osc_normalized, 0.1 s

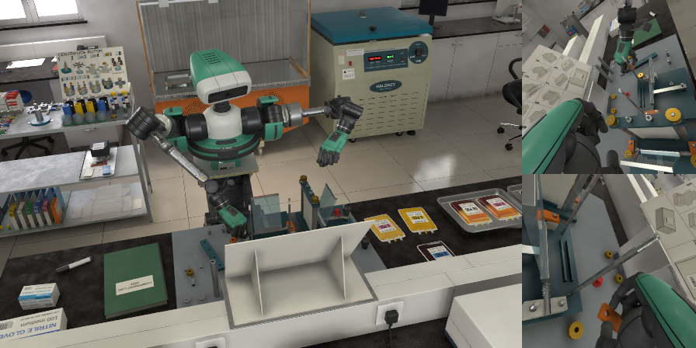R 503 -29 102, 7 -8 -99, 67 74 -1, 9, tips 17 30 106, 18 63 108, 6 45 63, -10 42 56, -22 42 51. L 428 343 313, 1 0 -100, -51 86 0, 16, tips 17 -26 106, 17 -69 108, 6 -44 74, -10 -40 66, -22 -39 60. Base. Camera 1816 -170 1187, -84 15 -52, 21 98 -4

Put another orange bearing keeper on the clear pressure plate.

[-0.023, 0.003, 0.023, -0.001, -0.001, -0.208, 1.00, 0.000, 0.000, 0.000, 0.000, 0.000, 0.000, 0.000, 0.000, 0.000, 0.000, 0.000, 0.000, 0.000, 0.000, 0.000, 0.000, 0.000, 0.000, 0.000, 0.000, 0.000, 0.68, 0.000, 0.000, 0.000, 0.000, 0.000, 0.000, 0.000, 0.000, 0.000, 0.000, 0.000, 0.000, 0.000, 0.000, 0.000, 0.000, 0.000, 0.000]
